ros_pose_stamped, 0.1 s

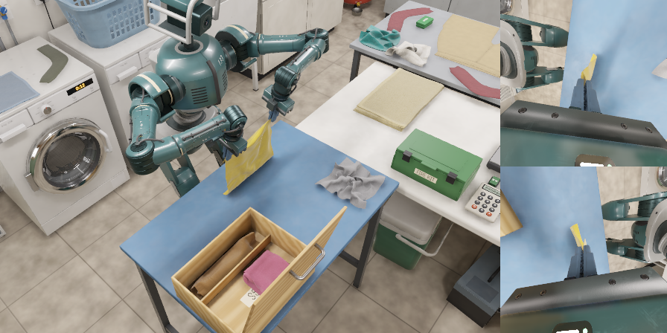R 335 -143 1023, -26 1 -96, -96 1 26, 3. L 333 102 1039, -27 -1 -96, 96 0 -27, 3. Base. Camera 1154 -869 2084, -49 50 -72, 74 67 -4
right_pose: {position: {x: 0.3349, y: -0.1429, z: 1.0229}, orientation: {x: 0.697, y: -0.705, z: -0.097, w: 0.092}}
right_gripper: {position: 0.0025}
left_pose: {position: {x: 0.3333, y: 0.1021, z: 1.0387}, orientation: {x: -0.698, y: -0.703, z: 0.099, w: 0.092}}
left_gripper: {position: 0.0025}
base: {forward: 0.0000, left: 0.0000, turn_left: 0.000}

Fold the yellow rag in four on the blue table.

right_pose: {position: {x: 0.3472, y: -0.1429, z: 1.0160}, orientation: {x: 0.698, y: -0.706, z: -0.090, w: 0.085}}
right_gripper: {position: 0.0049}
left_pose: {position: {x: 0.3456, y: 0.1020, z: 1.0317}, orientation: {x: -0.699, y: -0.704, z: 0.093, w: 0.084}}
left_gripper: {position: 0.0041}
base: {forward: 0.0000, left: -0.0003, turn_left: 0.000}
